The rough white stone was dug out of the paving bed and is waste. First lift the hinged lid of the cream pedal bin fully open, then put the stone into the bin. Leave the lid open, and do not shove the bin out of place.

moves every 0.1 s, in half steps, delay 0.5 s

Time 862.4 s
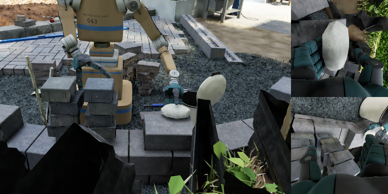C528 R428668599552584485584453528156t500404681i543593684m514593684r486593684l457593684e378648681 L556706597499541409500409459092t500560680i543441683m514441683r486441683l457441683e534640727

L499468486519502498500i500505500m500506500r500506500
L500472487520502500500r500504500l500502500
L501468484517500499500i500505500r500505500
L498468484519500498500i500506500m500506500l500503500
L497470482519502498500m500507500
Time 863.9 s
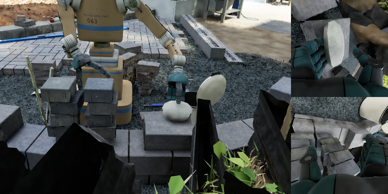C528 R428668599552584485584453528156t500404681i543593684m514593684r486593684l457593684e378648681 L557690585497578437499437422090t500560680i543444684m514444684r486444684l457444684e545628708

Li500502500m500503500r500501500
Lr500499500
L496498501t500497500m500502500r500502500l500502500
L496500498504500499500t500492500i500501500m500501500r500505500l500505500
L496504495512500499500t500489500i500501500m500501500r500500499
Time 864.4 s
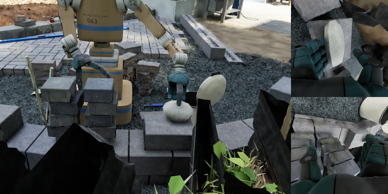C528 R428668599552584485584453528156t500404681i543593684m514593684r486593684l457593684e378648681 L557689581498585448498448415088t500560680i543445684m514445684r486445684l457445684e543626697

L495504494514500499500t500495500i500500499m500500499r500500499
L495506494514500499500t500495500i500500499m500500499r500500499l500500499
L496506495514498499500t500498500i500501500m500501500r500501500l500501500
L495506494514498499500t500489499i500506500m500505500r500506500l500506500
L497506492514498499500t500480497i500511500m500511500r500511500l500511500
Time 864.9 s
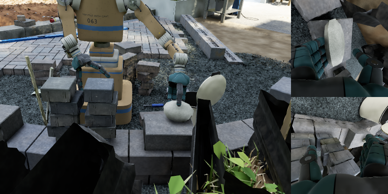C528 R428668599552584485584453528156t500404681i543593684m514593684r486593684l457593684e378648681 L557689581498587451498451413085t500557680i543445684m514445684r486445684l457445684e542626694

L496508491514500499500t500472494i500515499m500515499r500515499l500515499
L494514489514500499500t500478495i500512499m500512499r500512499l500512499
L496522488513500500500t500511502i500504500m500504500r500504500l500504500
L496532491510500500500t500517503i500503501m500503501r500503501l500503501
L495544494508500501500t500519504i500504501m500504501r500504501l500504501
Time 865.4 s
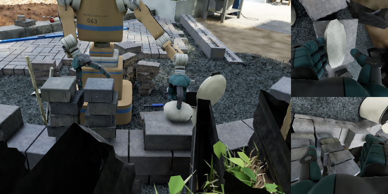C528 R428668599552584485584453528156t500404681i543593684m514593684r486593684l457593684e378648681 L557691580500592462499462408080t500550680i543444683m514444683r486444683l457444683e538625685

L494540492506500501500t500515502
L493526488t500508501
L494522489502500499500t500500499
L493522490t500496500i500503500m500503500r500503500l500503500
L491512492500502500500t500496499
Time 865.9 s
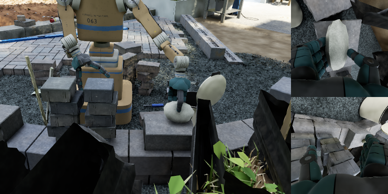C528 R428668599552584485584453528156t500404681i543593684m514593684r486593684l457593684e378648681 L557697576501597474500474403066t500545680i543453684m514453684r486453684l457453684e531620671

Li500503499m500503499r500503499l500503499
L492498503l500501499
Lt500499500
Lt500499500
Lt500498500i500501500m500501500r500501500
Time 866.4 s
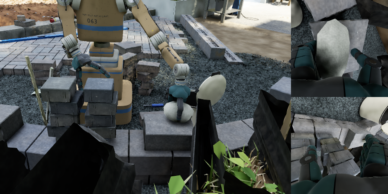C528 R428668599552584484584453528156t500404681i543593684m514593684r486593684l457593684e378648681 L557705574501597477500477403072t500552681i543454684m514454684r486454684l457454684e526616662

Lt500495500i500500501m500500501r500500501
hold
Lt500495500
Lt500495500
Lt500495500
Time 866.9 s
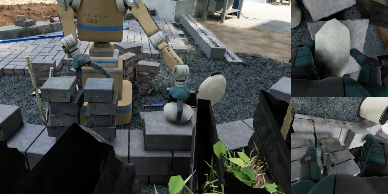C528 R428668599552584485584453528156t500404681i543593684m514593684r486593684l457593684e378648681 L557706573501597476500476403067t500548680i543455683m514455683r486455683l457455683e526616662

Lt500495500i500501500m500501500r500501500
Lt500495500l500501500
Lt500495500
Lt500495500
Lt500499500
Lt500491498i500505499m500505499r500505499l500505499
Lt500480495i500510499m500510499r500510499l500509499
Lt500471490i500513498m500513498r500513498l500513498
L491496504
L491494504
L491490504
L491484504
L491478504
L492468503
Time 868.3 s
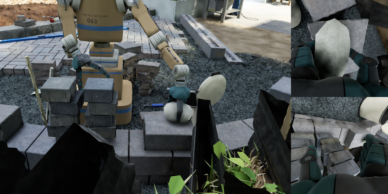C528 R428668599552584485584453528156t500404681i543593684m514593684r486593684l457593684e378648681 L557706573501597476500476403055t500538680i543457683m514457683r486457683l457457683e526616662

L494458502
L497450502
L500450503
L498450507
hold
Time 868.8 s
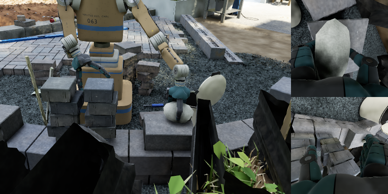C528 R428668599552584485584453528156t500404681i543593684m514593684r486593684l457593684e378648681 L556705573500597476500476403054t500537680i543457683m514457683r486457683l457457683e527618664

L498474504
hold
L498480504
L498472517504502499500
L497466532512504499500
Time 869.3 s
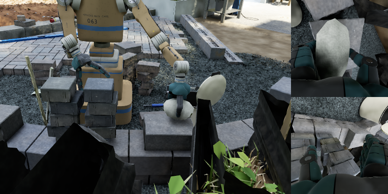C528 R428668599552584485584453528156t500404681i543593684m514593684r486593684l457593684e378648682 L556698573500597476500476403054t500537680i543457683m514457683r486457683l457457683e529618668

L497460552516506498500
L496456564517508499500
L496458581522510499500
L495458589524510499500
L496464594526510501500
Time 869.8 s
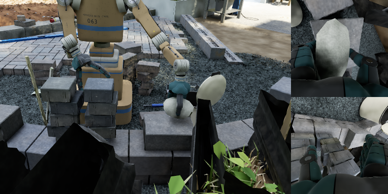C528 R428668599552584485584453528156t500404681i543593684m514593684r486593684l457593684e378648682 L556697575500598478499478403054t500537680i543457683m514457683r486457683l457457683e531619669

L501470594526508498500
L505478596526508498500
L509480594526506498500
L517482595525504496500
L526482591522504493500
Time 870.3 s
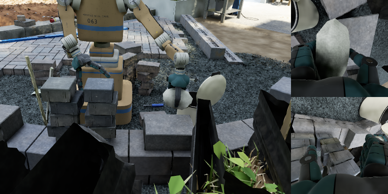C528 R428668599552584485584453528156t500404681i543593684m514593684r486593684l457593684e378648682 L555690595499600494491494401054t500537680i543457683m514457683r486457683l457457683e538622681

L538484589524502492500
L547484582521500491500
L557484575520498490500
L564484572519498488500
L567482565518498487500
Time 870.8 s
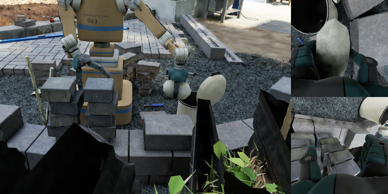C528 R428668599552584485584453528156t500404681i543593684m514593684r486593684l457593684e377648681 L558688617501599513486513402054t500537680i543457683m514457683r486457683l457457683e543623691

L569482561515498486500
L572482556515496486500
L577482555515496486500
L568482546513498488500
L559480541512498489500
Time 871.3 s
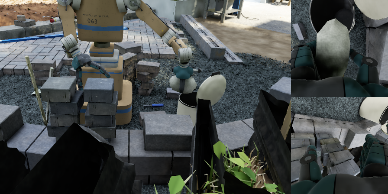C528 R428668599552584485584453528156t500404681i543593684m514593684r486593684l457593684e377648681 L572688638509595529487530406054t500537680i543457683m514457683r486457683l457458683e549620700

L542480529508498491500
L530480520507500492500
L514482509504500495500
hold
hold
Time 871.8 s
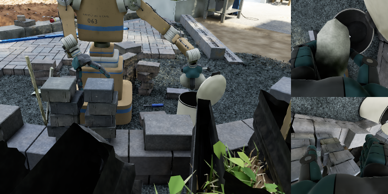C528 R428668599552584485584453528156t500404681i543593684m514593684r486593684l457593684e377648681 L592688653518589541493543410054t500538680i543458683m514458683r486458683l457458683e553616704

hold
hold
R498502501 L498488501
R498514501e502514493 L498500501e499516488
R498526504e504530492 L496512501e502528489
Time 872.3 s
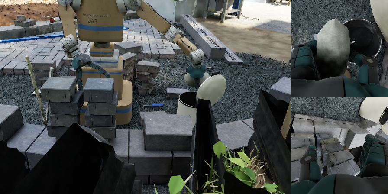C528 R428668599552584485584453528156t500404681i543593684m514593684r486593684l457593684e377648681 L599688658521586546495548412054t500538680i543458683m514458683r486458683l457458683e553615703

R498538504e504542492 L496524501502500499500e503538490
R500542500e504544492 L498526501e502540489
R498552501502500499500e504546495 L498536501e500544487
R498548501e504544495 L497536500e500544487
R497542502e505544494 L497528500e503540488
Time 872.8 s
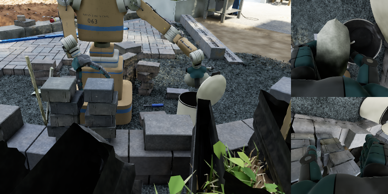C528 R428669599552584484584453528156t500404681i543593684m514593684r486593684l457593684e377649681 L600689658521586546496548412054t500538680i543458683m514458683r486458683l457458683e553616703

R497538502e505544494 L497522500e504538489
R498534501e507544492 L497520500e504536489
R498536501e507544492 L497522500e504536489
R500540503e507544492 L497524500e503538488
R500538503e507544492 L497524500e504536489
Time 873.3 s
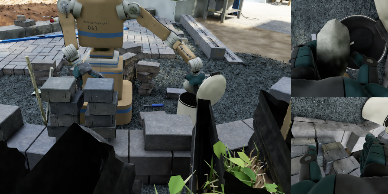C528 R428683599552584486584453527156t500404681i543593684m514593684r486593684l457593684e377662681 L599703658521586547496548413054t500538680i543458683m514458683r486458683l457458683e555628703

R498536501e506544491 L499522498e506536488
R498536501e506544491 L498524501e506536488
R498538501e506544491 L497526500e504538489
R498536501e506544491 L497522500e506536488
R498536501e506544491 L499522498e506534488
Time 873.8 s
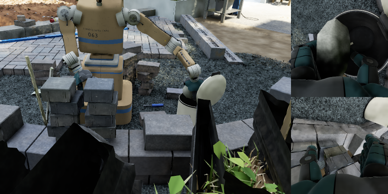C528 R428695599552584486584453527156t500404681i543593684m514593684r486593684l457593684e378675681 L599714659521586547496548413054t500538680i543458683m514458683r486458683l457458683e557637704

R500536500e506544491 L499522498e506534488
R500536500e506544491 L499524498e506534488
R498534501e506544491 L496522498e506532488
R498530501e506544491 L498518497e509528488
R499524498e506544485 L498510497e511520492
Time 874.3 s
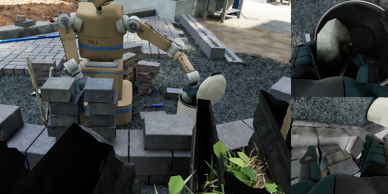C528 R428707599552584485584453527156t500404681i543593684m514593684r486593684l457593684e379690680 L599726659521586547496548413054t500538680i543458683m514458683r486458683l457458683e560647704

R499512498497500500500e506532485 L499500498499500498500e511512492
R497500500 L500488497
hold
L499482498
L496486501500500500500
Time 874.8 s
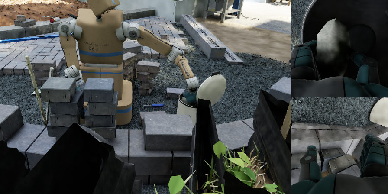C528 R428716599552584485584453527156t500404681i543593684m514593684r486593684l457593684e379700679 L599735658521586546496548412054t500538680i543458683m514458683r486458683l457458683e562652704

hold
L500484500
L502494499496500501500
L505508496492498503500
L505524496490498503500
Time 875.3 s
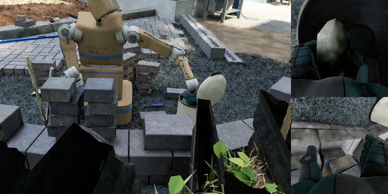C528 R428717599552584484584453528156t500404681i543593684m514593684r486593684l457593684e380704678 L599737658522586546496548412054t500538680i543458683m514458683r486458683l457458683e564653704

L504534495488498504500
L500544497490498503500
L500550497488498501500
L498554497488498501500
L499554498488498501500
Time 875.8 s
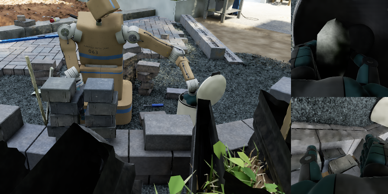C528 R428718599552584485584453528156t500404681i543593684m514593684r486593684l457593684e380704678 L600741657519588543496544410054t500538680i543458683m514458683r486458683l457458683e564654704

L497552500488500501500
L498552504490500500500
L501550504490500500500
L500546503490500500500
L500536503490498500500
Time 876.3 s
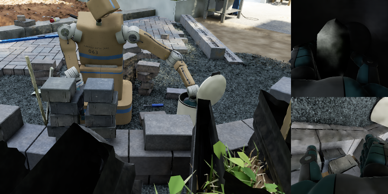C528 R428718599552584485584453528156t500404681i543593684m514593684r486593684l457593684e380704678 L600757657516592535496536407054t500538680i543458683m514458683r486458683l457458683e560662704

L499526506493498500500
L501514504494500499500
L498504501
L500492500
hold
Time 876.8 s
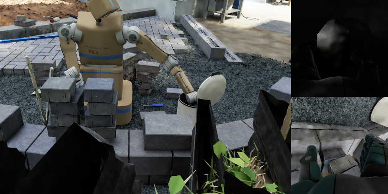C528 R428718599552584485584453528156t500404681i543593684m514593684r486593684l457593684e380704678 L600776658513596526496527404054t500538680i543458683m514458683r486458683l457458683e554671703

L499482498
hold
L499482498500500500500
L502488499
L506494498500500500500
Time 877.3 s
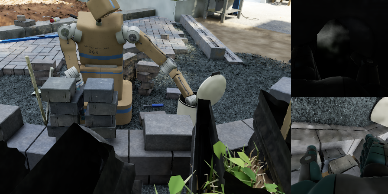C528 R428718599552584485584453528156t500404681i543593684m514593684r486593684l457593684e380704678 L600784659512597522496522403054t500538680i543458683m514458683r486458683l457458683e551675702

L504498499
L503496498500500500500
L503490498
hold
hold
hold
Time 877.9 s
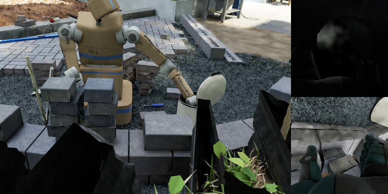C528 R428718599552584485584453528156t500404681i543593684m514593684r486593684l457593684e380704678 L601786659511597522496522403054t500538680i543458683m514458683r486458683l457458683e550676699

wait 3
L499480498502500499500
hold
hold
L500480500
hold
L500492500t500485496i500505499m500505499r500505499l500505499
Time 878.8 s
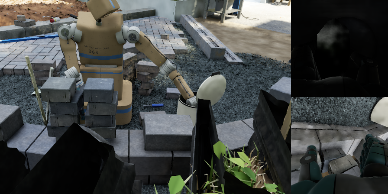C528 R428718599552584485584453528156t500404681i543593684m514593684r486593684l457593684e380704678 L602787659511597521496522403054t500538680i543458683m514458683r486458683l457458683e550676698

Lt500499500i500501500m500501500r500501500l500501500
L497486500t500501500i500499500m500499500r500499500l500499500
Lt500501500i500498500m500498500r500498500l500498500
L495488504t500500499i500498500m500498500r500498500l500498500
L495492504t500500499i500497500m500497500r500497500l500497500
Lt500509500i500492500m500492500r500492500l500493500
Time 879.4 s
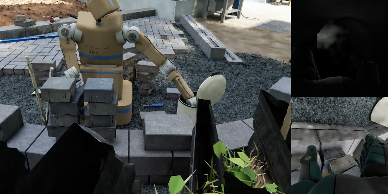C528 R428718599552584485584453528156t500404681i543593684m514593684r486593684l457593684e380704678 L602788659511597522496522403055t500539680i543458683m514458683r486458683l457458683e549677696

L497492502t500517500i500485500m500484500r500487500l500488500
Lt500520500i500485500m500486500r500488500l500488500
L498492501t500512500i500492500m500492500r500493500l500494500
L497492500t500505500i500499500m500499500r500499500l500500499
Li500502500m500502500r500502500l500502500
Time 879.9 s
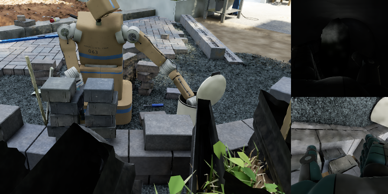C528 R428718599552584485584453528156t500404681i543593684m514593684r486593684l457593684e380704678 L602786659511597522496523403063t500543680i543455683m514455683r486455683l457455683e550676697

L500482500499502498500
L502460499501506494500
L504438499506512491500i500501500m500501500r500501500l500501500
L503422498508516487500
R500496500 L504412499508518484500
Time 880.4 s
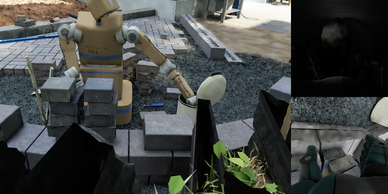C528 R428718599552584485584453528156t500404681i543593684m514593684r486593684l457593684e380704678 L602785659511597522496523403090t500559680i543443683m514443683r486443683l457443683e550676698

L504404499511520482500
L507400500515520481500
L506400501516520478500
L505402504516518478500
L505406504515516476500
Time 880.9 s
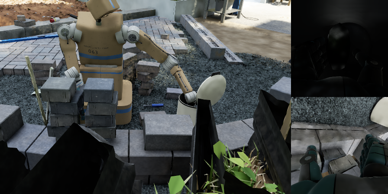C528 R428718599552584485584453528156t500404681i543593684m514593684r486593684l457593684e380704678 L603772658522595524489527404089t500559680i543444683m514444683r486444683l457444683e555671706

L504412502515518473500
L500422500512518473500
L498430501511516472500
L496434501510516470500
L494438502508516471500
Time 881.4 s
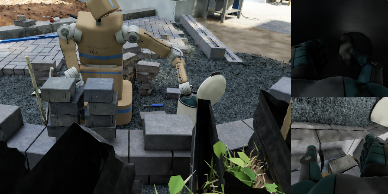C528 R428718599552584485584453528156t500404681i543593684m514593684r486593684l457593684e380704678 L605747658545585529478542412089t500559680i543444683m514444683r486444683l457444683e562658713

L494436502505518471500
L493436500504518469500
L491436502501518469500
L491436502500516470500
L491434502497516470500
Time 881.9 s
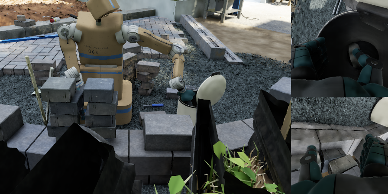C528 R428718599552584485584453528156t500404681i543593684m514593684r486593684l457593684e380704678 L605728657569567527477556420089t500559680i543444683m514444683r486444683l457444683e564651716

L491434502497518470500
L491436502497518470500
L491436502495518471500
L491438502495518471500
L493444500495516474500
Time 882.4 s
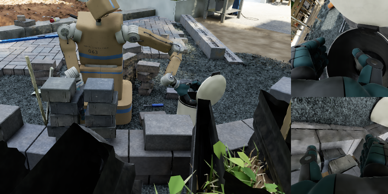C528 R428718599552584485584453528156t500404681i543593684m514593684r486593684l457593684e380704678 L603711657588546514480562424089t500559680i543444683m514444683r486444683l457444683e564650721

L496456501497512480500
L497470502498508487500
L498484501
L501492502500500497500
L501494502
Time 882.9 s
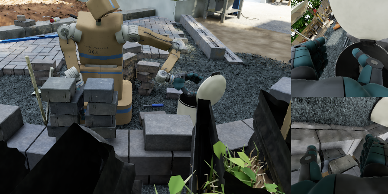C528 R428718599552584485584453528156t500404681i543593684m514593684r486593684l457593684e380704678 L600694656598520495483564425089t500559680i543444683m514444683r486444683l457444683e564646729

hold
hold
hold
hold
hold
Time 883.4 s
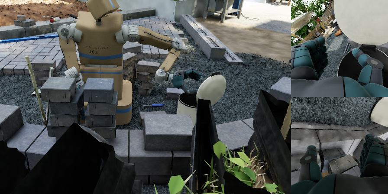C528 R428718599552584485584453528156t500404681i543593684m514593684r486593684l457593684e380704678 L600690656599514492485564425089t500559680i543444683m514444683r486444683l457444683e564646730

hold
hold
hold
hold
hold
